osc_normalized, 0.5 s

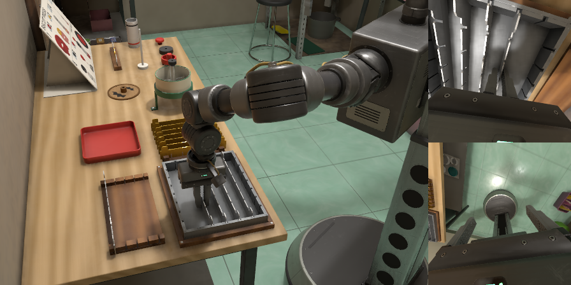R 380 -72 333, 0 0 -100, 0 -100 0, 110. L 252 606 23, 0 0 -100, 52 86 0, 11. Camera -356 1223 826, 55 -60 -58, -73 -68 0

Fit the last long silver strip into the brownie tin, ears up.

[0.000, 0.000, 0.000, 0.000, 0.000, 0.000, -1.00, 0.052, 0.086, 0.250, 0.000, 0.000, 0.000, 0.79]
